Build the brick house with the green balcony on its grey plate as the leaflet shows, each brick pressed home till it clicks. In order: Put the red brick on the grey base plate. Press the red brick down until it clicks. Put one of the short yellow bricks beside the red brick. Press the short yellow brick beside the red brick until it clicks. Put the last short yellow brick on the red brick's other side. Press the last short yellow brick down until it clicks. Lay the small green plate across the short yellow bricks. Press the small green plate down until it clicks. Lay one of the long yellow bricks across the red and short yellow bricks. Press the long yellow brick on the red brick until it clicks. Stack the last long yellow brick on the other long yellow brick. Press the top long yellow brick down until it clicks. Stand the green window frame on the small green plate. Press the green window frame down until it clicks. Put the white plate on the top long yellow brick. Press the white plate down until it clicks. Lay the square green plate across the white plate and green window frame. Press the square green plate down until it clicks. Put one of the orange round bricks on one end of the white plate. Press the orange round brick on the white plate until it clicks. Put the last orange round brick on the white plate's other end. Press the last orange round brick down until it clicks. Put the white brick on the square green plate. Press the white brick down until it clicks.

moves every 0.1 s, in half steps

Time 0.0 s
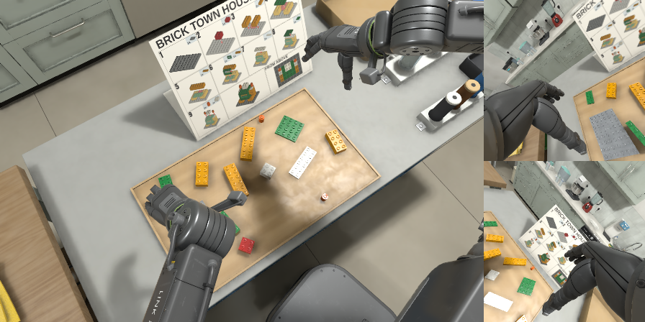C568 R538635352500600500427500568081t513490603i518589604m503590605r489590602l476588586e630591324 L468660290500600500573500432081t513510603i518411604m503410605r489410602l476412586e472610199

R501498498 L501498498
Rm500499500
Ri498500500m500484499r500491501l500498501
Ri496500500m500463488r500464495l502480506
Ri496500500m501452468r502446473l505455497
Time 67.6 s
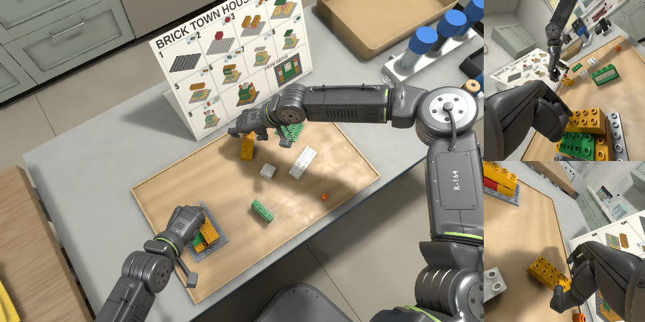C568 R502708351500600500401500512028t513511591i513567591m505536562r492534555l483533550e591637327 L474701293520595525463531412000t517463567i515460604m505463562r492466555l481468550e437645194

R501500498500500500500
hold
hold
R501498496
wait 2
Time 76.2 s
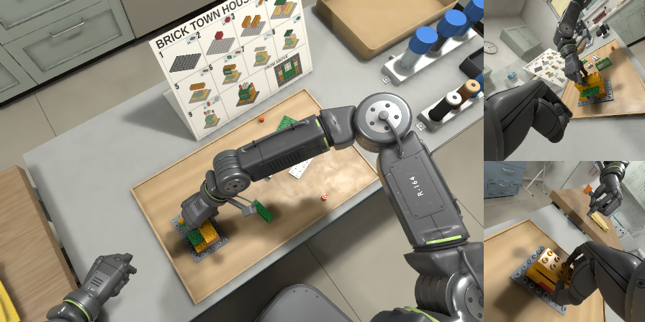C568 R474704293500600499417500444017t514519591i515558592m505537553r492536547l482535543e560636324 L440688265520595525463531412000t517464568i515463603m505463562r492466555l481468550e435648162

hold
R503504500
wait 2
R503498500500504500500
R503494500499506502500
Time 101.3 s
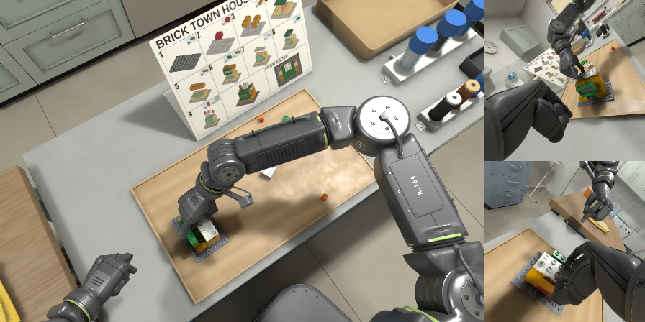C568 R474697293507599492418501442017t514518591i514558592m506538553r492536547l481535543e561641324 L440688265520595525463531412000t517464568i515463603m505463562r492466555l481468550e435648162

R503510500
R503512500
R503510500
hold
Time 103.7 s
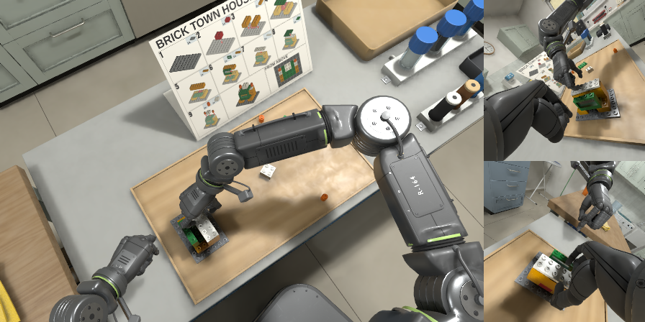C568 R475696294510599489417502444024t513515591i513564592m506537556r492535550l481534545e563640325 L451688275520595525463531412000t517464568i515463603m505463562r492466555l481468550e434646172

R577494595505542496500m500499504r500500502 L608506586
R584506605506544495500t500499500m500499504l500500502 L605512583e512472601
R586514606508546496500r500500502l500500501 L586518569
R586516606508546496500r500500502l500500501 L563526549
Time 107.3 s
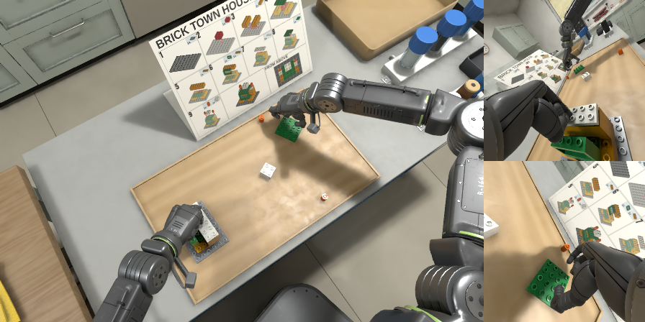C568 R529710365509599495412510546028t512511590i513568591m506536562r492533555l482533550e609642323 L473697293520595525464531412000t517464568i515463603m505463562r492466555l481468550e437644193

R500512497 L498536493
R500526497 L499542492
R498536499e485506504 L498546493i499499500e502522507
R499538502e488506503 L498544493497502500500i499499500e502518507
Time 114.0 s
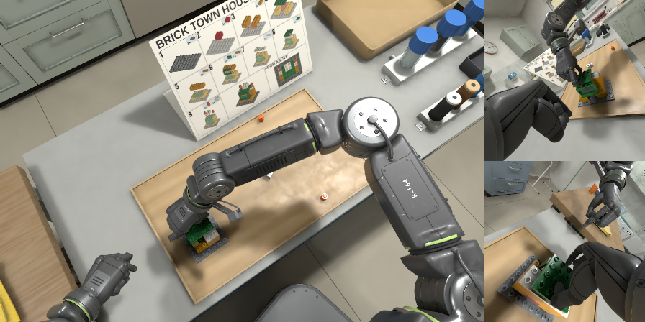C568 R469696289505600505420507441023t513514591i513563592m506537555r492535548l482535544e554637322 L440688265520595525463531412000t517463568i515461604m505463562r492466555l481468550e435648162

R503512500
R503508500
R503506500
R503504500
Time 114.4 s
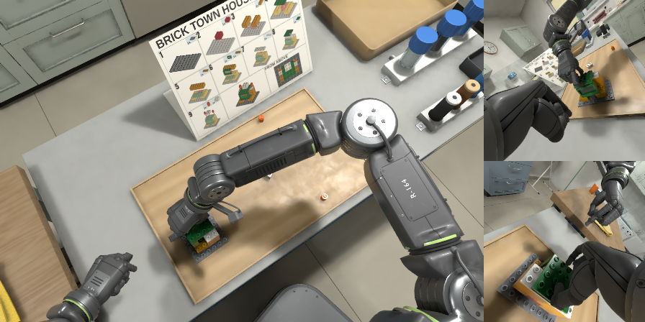C568 R469698289505600505420507441023t513514591i513563592m506537555r492535548l482535544e554638322 L440688265520595525463531412000t517463568i515461604m505463562r492466555l481468550e435648162

R503504500
hold
Rt499504499
hold
Ri501495499m500500501r500500501
hold
Rm500500502l501499501
Rt500502499i501497499m500500501
R503500500t499500500i499500500m500500499r500500499l500501500
R503498500t500499500i500501500l500501499
Rt499498500i499502500
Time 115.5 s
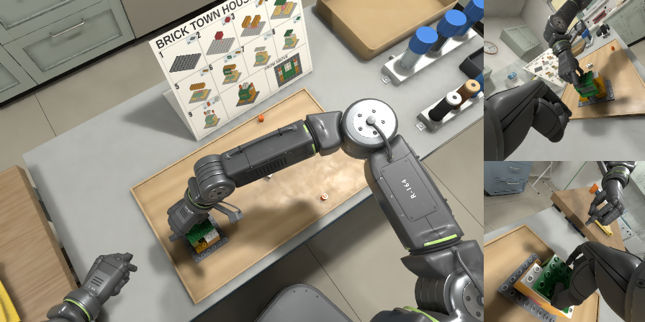C568 R469699289505600505420507441024t513514591i513564592m506537555r492535549l482535544e554638322 L440688265520595525463531412000t517463568i515461604m505463562r492466555l481468550e435648162

R503494500t499497500i500503500
R503490500
R509480502t499498500 L514498508
R519464504499498502500t501500500i500501500m500500503r500500502l500499501 L534498525
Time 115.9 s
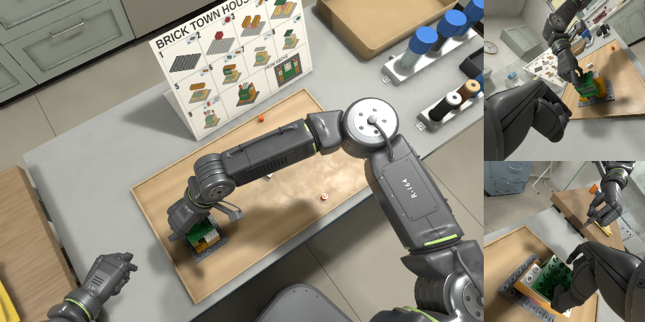C568 R469697289505600505420507441028t512511591i513566592m506537555r492535548l482535544e554638322 L441688266520595525463531412000t517463568i515461604m505463562r492466555l481468550e435648163

R546460512499496502500m500500505r500500503e542480514 L557500545e493490540
R583470522497494500500m500500505r500499503l501498503 L578500563500500500500e494486558
R616488532497492500500m500500505r500500502l501498503 L591498575e495480576
R634504538497492500500r500500502 L599498581
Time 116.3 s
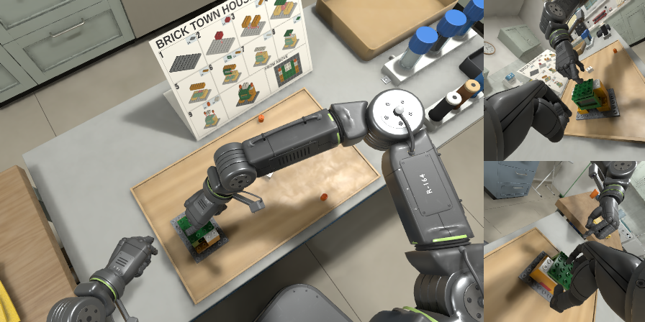C568 R481693293504600504422505438027t513512591i513567592m506536561r492535552l482532547e565636325 L452688276520595525463531412000t517463568i515461604m505463562r492466555l481468550e435646170

R641514538496492502500t500505500i500495500r500499504l500500503 L599500581
R643520539497492500500 L597504580
R643522536497490500500i500495500 L586512569e510484587
R643520536497490500500i501496500 L565520551e510490567
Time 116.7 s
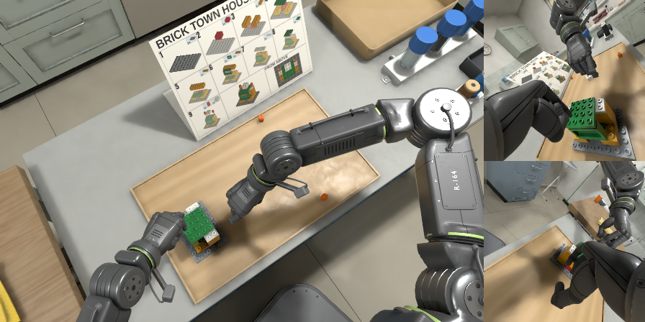C568 R500695299502600503424504435021t513516591i514562592m506536562r492534555l482533550e587639328 L465689287520595525463531412000t517463568i515461604m505463562r492466555l481468550e435643184

R643520536497490500500 L542526531e508500546
R643520536497492500500t500501500 L520524513e505508524
R643520536497492500500t500500499i500497499 L509516504e502510511
R641520538497490500500t501500500i499500500 Le502506504
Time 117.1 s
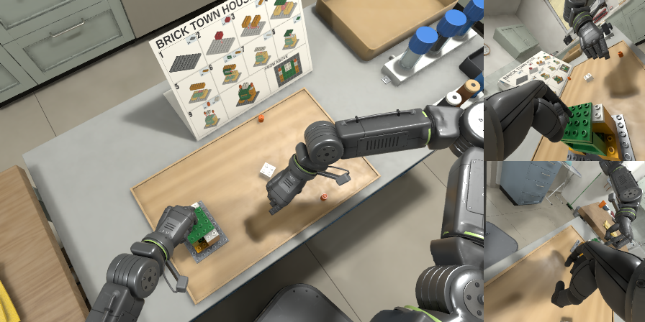C568 R525699306501600501427501431018t513517590i514559591m506536562r492534555l482533550e610643323 L470692291520595525463531412000t517463568i515461604m505463562r492466555l481468550e436643189

R641522538497490500500t501501500i500499500
R643526536497490500500t501502500i500501500
R625534530498492499500i500501500 L501500496
R595542523500494500500t500501500
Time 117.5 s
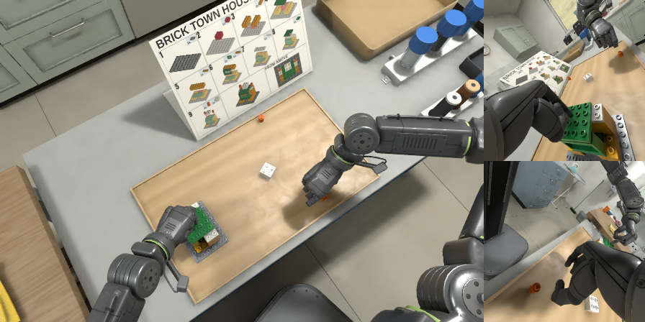C568 R546703311499600500431500428017t514519590i514559591m506536562r492534555l482533550e629645313 L471693291520595525463531412000t517463568i515461604m505463562r492466555l481468550e436643190

R558542513
R530534507
R512522501
hold
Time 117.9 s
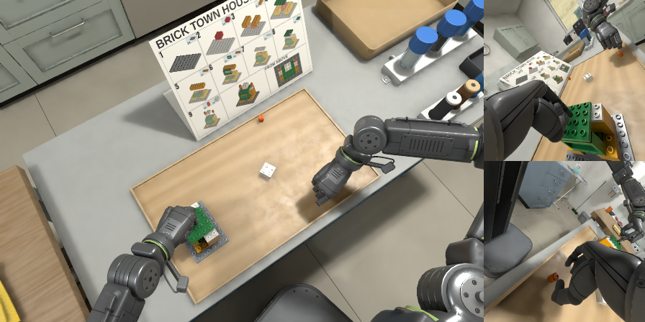C568 R551708313499600500432500427017t514519591i514560591m506536562r492534555l482533550e633646309 L470693291520595525463531412000t517463568i515461604m505463562r492466555l481468550e436643189

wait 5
R500498497 L500498497
R498498496 L498498496
hold
hold
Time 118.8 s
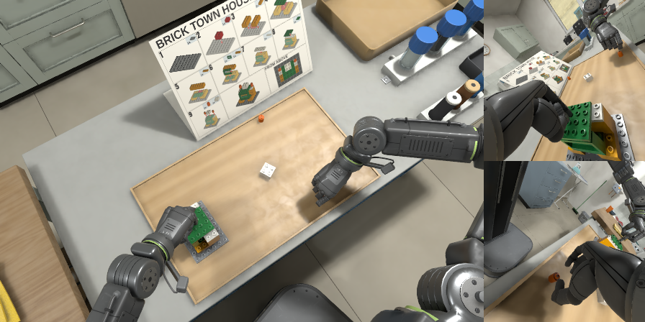C568 R551709313500600500432500427017t514519591i514560591m506536562r492534555l482533550e633646309 L470693291520595525463531412000t517463568i515461604m505463562r492466555l481468550e436643189

hold
hold
L500508497
L498518496
L498530493
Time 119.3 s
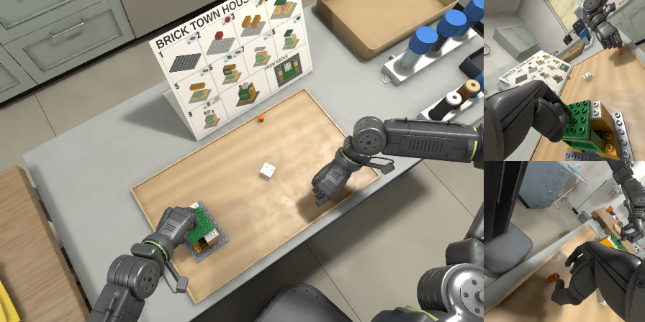C568 R551709313500600500432500427017t514519591i514560591m506536562r492534555l482533550e633646310 L470694291520595525463531412000t517463568i515461604m505463562r492466555l481468550e436644189

R500502497 L498536493
R498512499500498500500 L499538492
R496526499 L499544492i500499500
R494536501 L498546493i500499500
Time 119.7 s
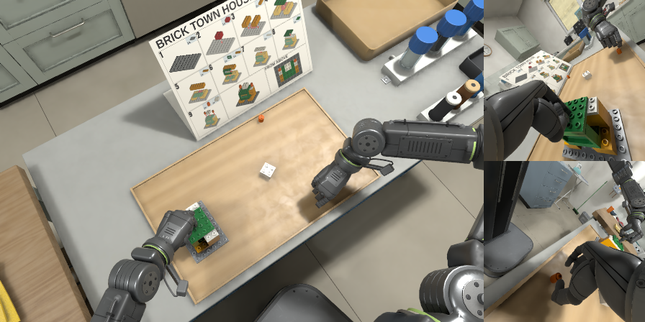C568 R551711312500600500432500427017t514519591i514560591m506536562r492534555l482533550e632646310 L470696290520594527463533413000t517463568i514458605m505463562r492466555l481468550e436647189

R493538502t500503500i500497500
R496532502t500505500i500495500 L500532497
R496522502 L502522501
Ri500495500 L502512504
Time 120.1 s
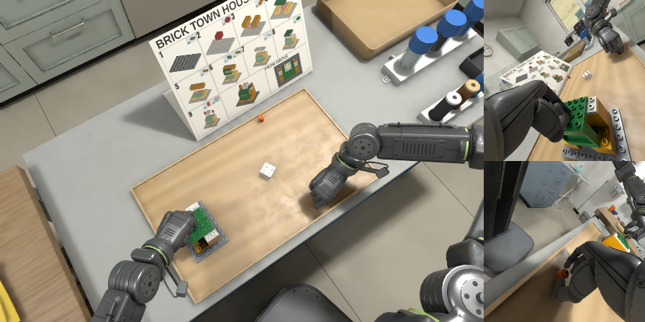C568 R551716312500600500432500426010t514523591i514555591m506536562r492534555l482533550e630646312 L470696290520594527463533413000t517463568i514458605m505463562r492466555l481468550e436648188

Ri500495500 L502502504i500502500e502486514
Rt500501500 L502490504
Rt501502500i501495500 L502480501i500501500
Rt501503500i501495500 L501480498i500502499
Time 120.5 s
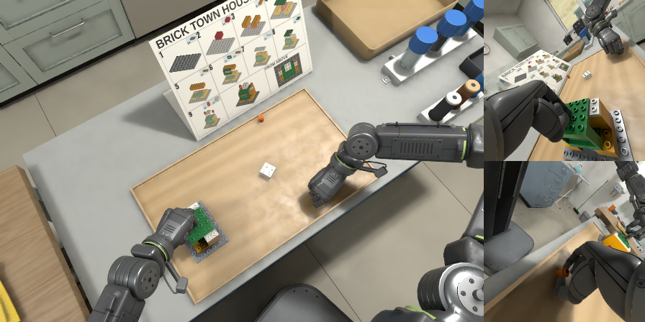C568 R550716313500600500432500426007t514525591i515551592m506536562r492534555l482533550e630647312 L470696291520595525463531412000t517463568i514460605m505463562r492466555l481468550e436645189

Rt500499500i500499500 L502482497i500501500
Rt500502498i500498498r500500499
Rt500506497i501495497m500500497r500500498l500500498
Rt500508496i501494496r500500497l501500498
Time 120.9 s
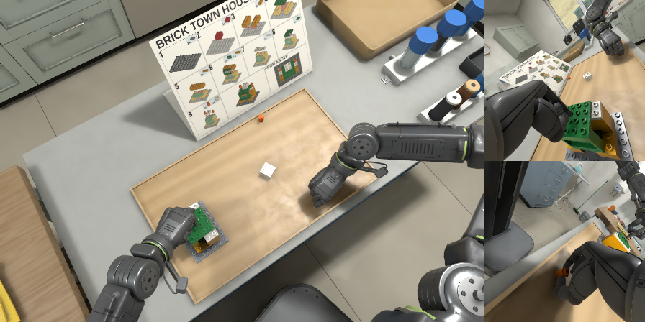C568 R551716313500600500432500426005t514526590i515550591m506537561r492534554l482533549e631647311 L470694291520595525463531412000t517463568i515461604m505463562r492466555l481468550e436644189

Li500499500
Rt501507498i501493497m500500497r500500498l501501498
Rr500500498
R500492497m500500497r500500498l500500498 L494490491
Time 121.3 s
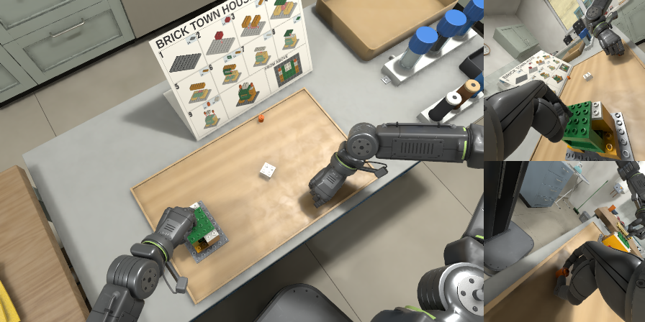C568 R551716313500600500432500426005t514526590i515550591m506537557r492534552l483533546e630647311 L470694291520595525463531412000t517463568i515462604m505463562r492466555l481468550e436644189

R497480498m500500497r500500498l500500498 L483474482i499497501
R479464494500502500500 L462464464
R452454491500504500500t501507497m500500498r500500498l500500498 L439468445i500499501
R418450486500506500500 L421478426i500499500e491514421
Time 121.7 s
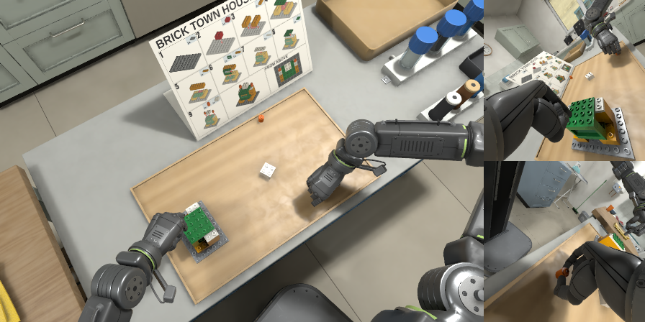C568 R547711312500600500431500427005t514526590i515549592m506537554r492533550l482533544e630646312 L464689285520595525463531412000t517463568i515461604m505463562r492466555l481468550e435644184

R388452484500508500500e418490553 L409488418i500499500e492518414
R370456483500510500500m500501499r500501499l500501499 L403494416e499518414
R362458482500510500500 L403496416e503518420
R360460480500510500500 L413496423
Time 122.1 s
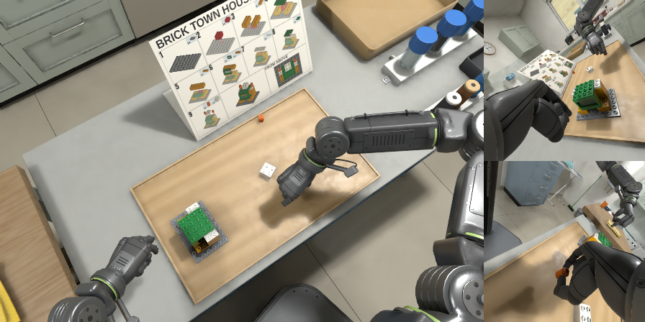C568 R527704310501600500428500431005t514526590i515549592m506538553r492534548l482534543e615644321 L449688273520595525463531412000t517463567i515460604m505463562r492466555l481468550e435646170

R358460479500510500500 L427496433
R358460479502510501500m500500499r499501499l500501499 L449496452
R357460481500510503500 L472498471
R359460482500510503500e369476515
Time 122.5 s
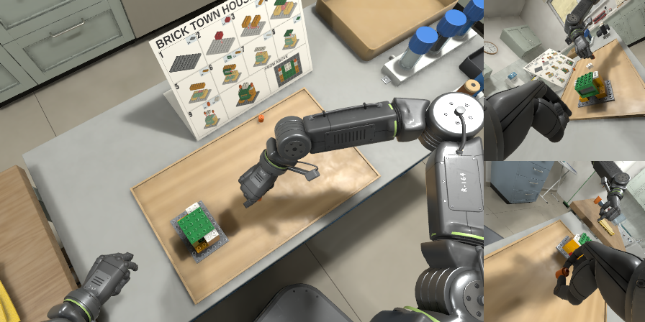C568 R504698307501600500424501434005t514526590i515549592m506538553r491535547l482535543e595641327 L440688265520595525463531412000t517463567i515460604m505463562r492466555l481468550e435648163

R360460480500510503500e366474505
R360460480500512503500e364474496
R358462479502510501500
R369472482502510501500
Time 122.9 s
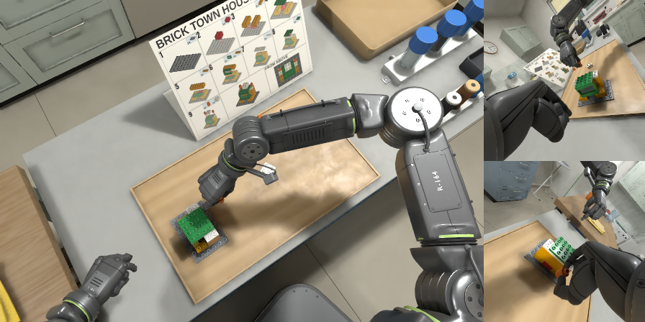C568 R482692304501600500421501439005t514526590i515549592m506538552r491535547l482535542e574637327 L440688265520595525463531412000t517463567i515460604m505463562r492466555l481468550e435648162

R389490485500508503500
R421508489500506503500
R455518494500504503500
R481520498
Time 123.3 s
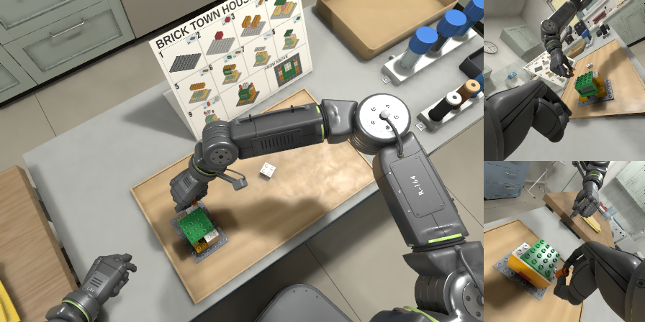C568 R469693303501600500419500441005t514526590i515549592m506538552r491535547l482535542e560638324 L440688265520595525463531412000t517463567i515460604m505463562r492466555l481468550e435648162

R497516500
hold
R503506500
hold
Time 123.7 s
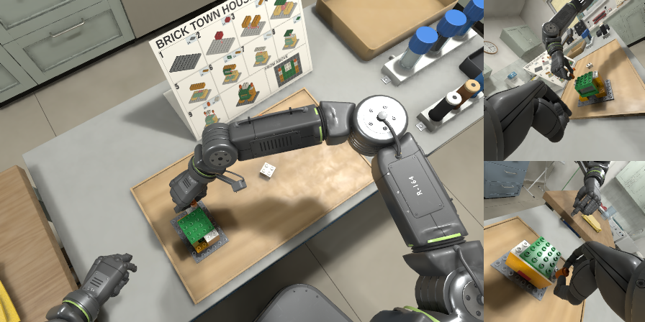C568 R469695303500600500419500441005t515526590i515549592m506538552r491535547l482535542e559639324 L440688265520595525463531412000t517463567i515460604m505463562r492466555l481468550e435648162

hold
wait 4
R504500501 L504498501
hold
hold
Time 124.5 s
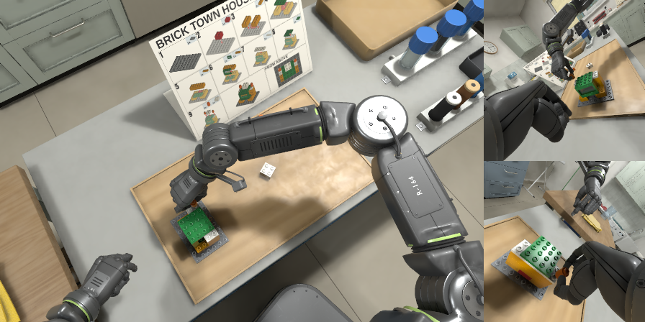C568 R469695303500600500419500441005t515526590i515549592m506538552r491535547l482535542e559639324 L440688265520595525463531412000t517463567i515460604m505463562r492466555l481468550e435648162

hold
hold
R503500500498500503500i502492496r500501499
R504502501496500505500
R504508501496500505500
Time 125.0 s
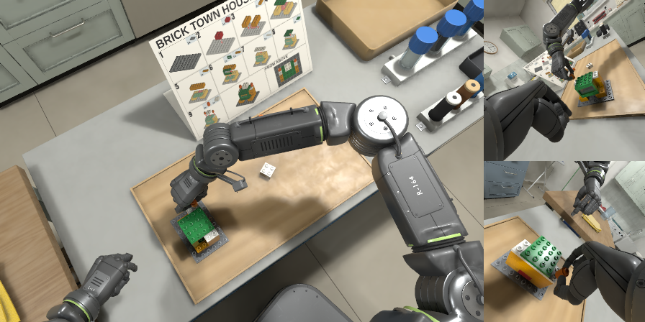C568 R469695303499600499419499441005t515526590i516549592m506538552r491536547l482535542e560640324 L440688265520595525463531412000t517463567i515460604m505463562r492466555l481468550e435648162

R506512499
R504512498
R504512495499500502500
R502508497
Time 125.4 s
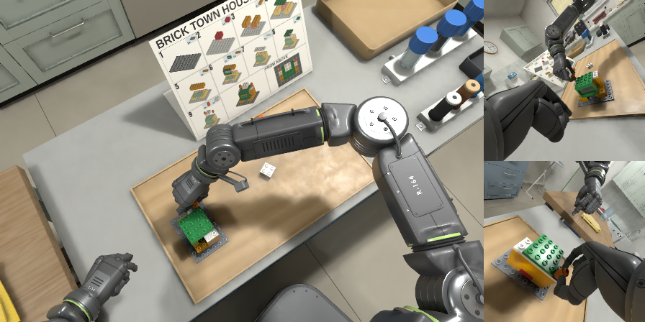C568 R469697303498600498419497441005t515526590i516549592m506538552r491536547l482535542e561641324 L440688265520595525463531412000t517463567i515460604m505463562r492466555l481468550e435648162

R502508497
R503506500e494498498
R503506500
R503504500
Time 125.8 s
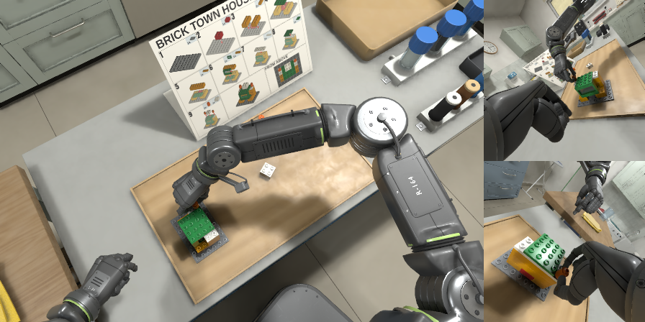C568 R469698303497600498419497441005t514526590i516549592m506538552r491536547l482535542e561641324 L441688265520595525463531412000t517463567i515460604m505463562r492466555l481468550e435648162

hold
hold
Rt501505499i500494497
R503498500t500502500i500498499
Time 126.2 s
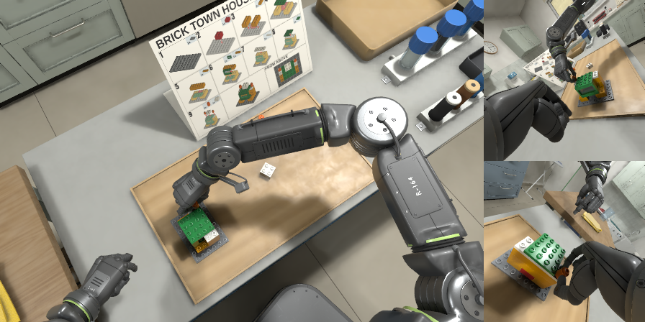C568 R469699303497600498419497441005t514526590i516549592m506538552r491536547l482535542e560641324 L440688265520595525463531412000t517463567i515460604m505463562r492466555l481468550e435648162

Rt500499500i500501500
R503496500t500499500 L506498505
R501492498t500498500i500502500 L522496524
R503486500t500499500i501500500 L541494548e495490544
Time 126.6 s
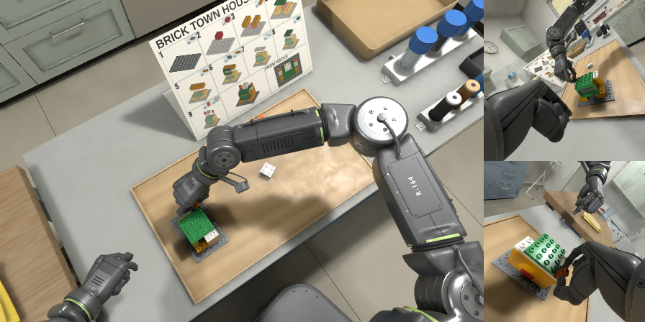C568 R469698303498600498419497441007t514525590i516551592m506538552r491536547l482535542e561641324 L441688265520595525463531412000t517463567i515460604m505463562r492466555l481468550e435648163

R506470505500502500500t500496500i500503500 L563490577e493482572
R512456517500504500500t499492500i499508500m500499504r500500501l500500502 L577488597
R531458545500508500500t500494500m500498506r500498505l500499502 L587488607
R550470577501510498500t500498500i498506500m500498506r500499504l501498505 L591488612
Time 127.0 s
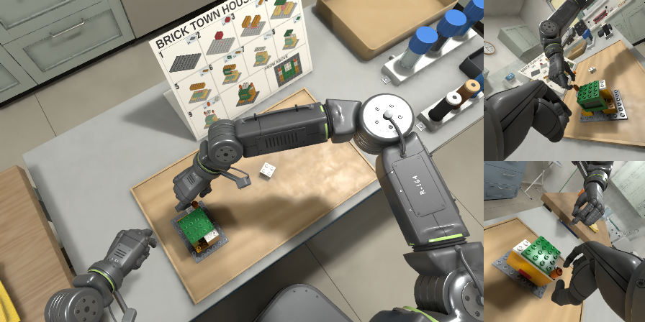C568 R471693305498600498418497443017t514518590i516558592m506536556r491535548l482535544e563639325 L451686279520595524463531412000t517463567i515460604m505463562r492466555l481468550e435645175

R566490602501514498500m500500505r500499506l500499503 L592488614e514478618
R574506612501514498500m500501504l501499505 L590492610e522478618
R577518615501516498500r500499504 L578502593e524486602
R576522616501516498500r500500502l501499502 L559516571e523496582
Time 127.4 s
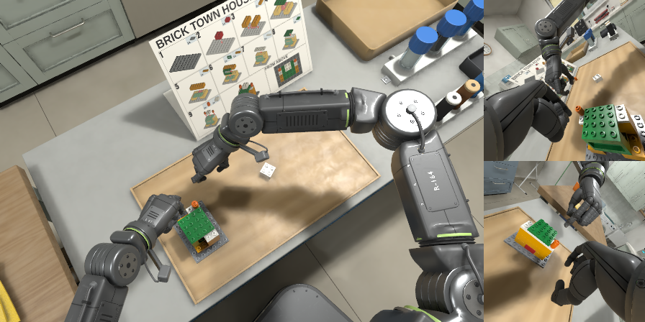C568 R481693322498600498414497449017t514519590i514560592m506536561r491534554l482533549e574640327 L465685297520595524463530412000t517463567i515460604m505463562r492466555l481468550e437642193

R576524616501516498500m499500501r500500501l500500501 L536522542e516504552
R574522615501516498500 L517522520
R574522615501516498500
R574522615502516497500e526514502 L503506500
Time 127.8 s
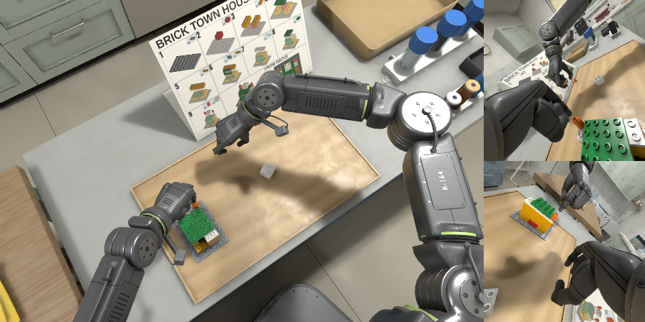C568 R493697341498600498410498457017t514519590i514560592m505536562r492534555l482533550e582643328 L469688303520595525463531412000t517463567i515460604m505463562r492466555l481468550e439642200

R574522615502516497500e514512501
R575524613502516497500e507512500
R574526612501516498500e501518498
R570530607503514500500e491522498
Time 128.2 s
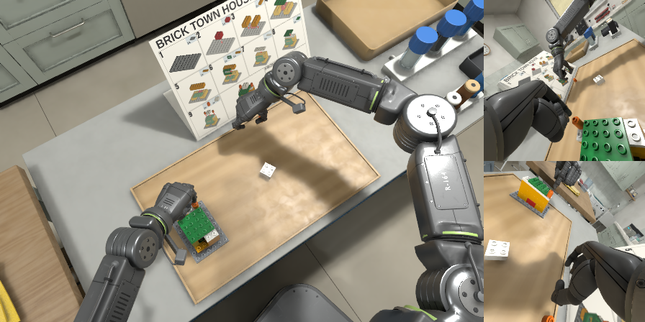C568 R504701359499600499406499465017t514519590i514560592m505536562r492534555l482533550e585645328 L469689303520595525463531412000t517463567i515460604m505463562r492466555l481468550e439642200

R553538582503512500500
R535540553
R518536526501506498500
R508526509
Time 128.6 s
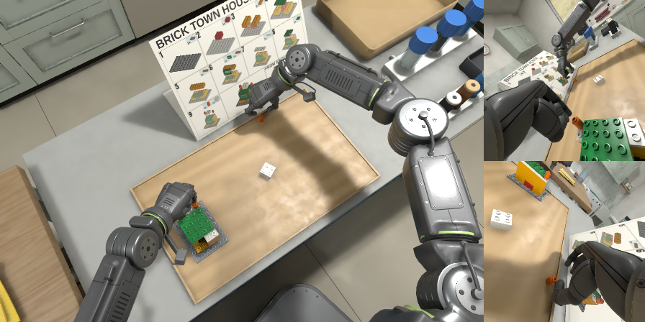C568 R511707371499600499405499470017t514519590i514560592m505536562r492534555l482533550e583649328 L469689303520595525463531412000t517463567i515460604m505463562r492466555l481468550e439642200

hold
hold
hold
hold
hold
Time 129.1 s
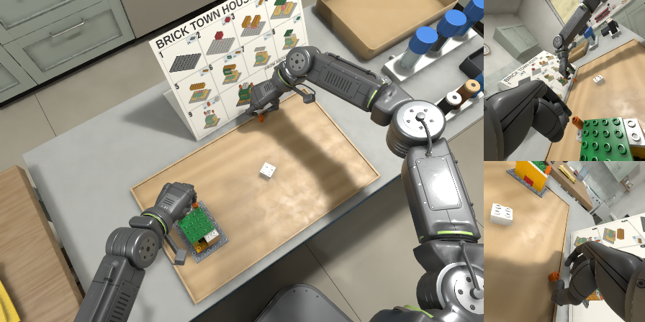C568 R512709371500600500404500471017t514519590i514560592m505536562r492534555l482533550e583650328 L469689303520595525463531412000t517463567i515460604m505463562r492466555l481468550e439642200

R500498497
L501498496
L499498494
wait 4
L501508496
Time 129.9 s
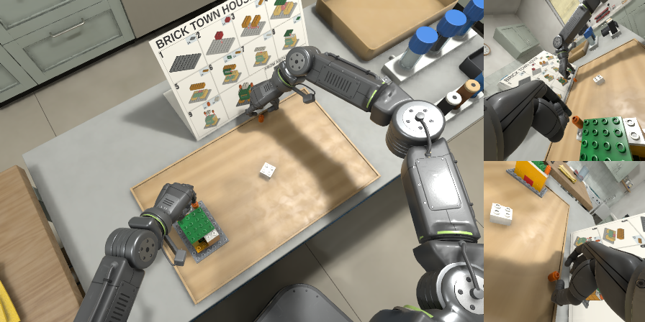C568 R512709371500600500404500471017t514519590i514560592m505536562r492534555l482533550e583650328 L469689303520595525463531412000t517463567i515460604m505463562r492466555l481468550e439643199

L499516494
L499524494
R501500496 L499524494
R498510496 L498520496
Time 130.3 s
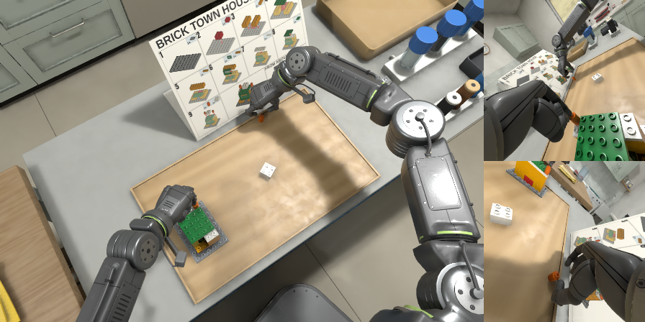C568 R512709371500600500404500471017t514519590i514560592m505536562r492534555l482533550e583650328 L469692302520595525463531412000t517463567i515459605m505463562r492466555l481468550e439644199

R498524496 L499516494i499497501
R497534498 L498518496i499497501
R497538498t500503500i500497500
R498532499501500498500t500505500i500495500 L500512500i500499501
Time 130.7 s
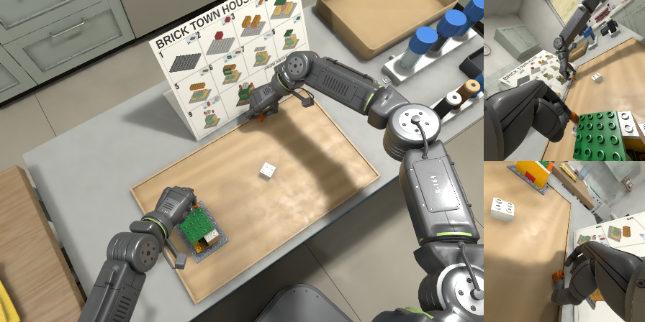C568 R512713371500600500404500471016t514519590i514560592m505536562r492534555l482533550e581653327 L469692302520594526463532413000t517463567i514458605m505463562r492466555l481468550e439645199

R498522499i500495500 L500504503
Ri500495500 L500492503i500501500
Ri501495500 L502482501i500502499
Rt501502500i501495500 L503480500
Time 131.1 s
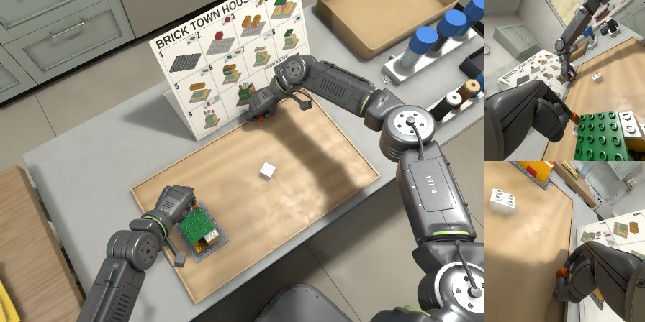C568 R511716371501600500404500471009t514524590i515554592m505536562r492534555l482533550e580654327 L469692302520595525463531412000t517463567i514460604m505463562r492466555l481468550e439645199

Ri501494500
Rt500503500i500494500 Li500499500
Rt500499500i500499499 L501496496i500499501
Rt500503498i501497497
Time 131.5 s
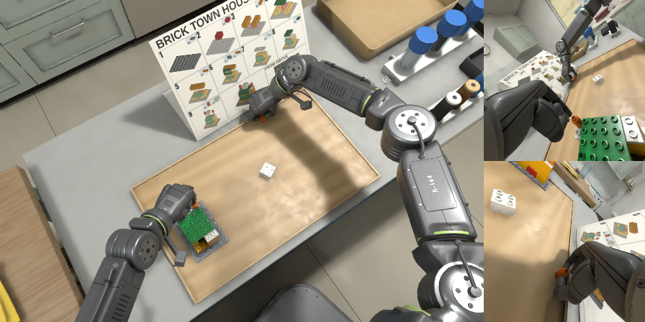C568 R511716371500600500404500471006t515524591i515550593m505536562r492534555l482533550e581654327 L469690302520595525463531412000t517463567i515461604m505463562r492466555l481468550e439644199

Rt500506497i501495496m501500497r500500497l500500498
Rt501508497i501493496l501500498
Rt501506498
Rt501507498i501493497m500500497r500500498l501501498
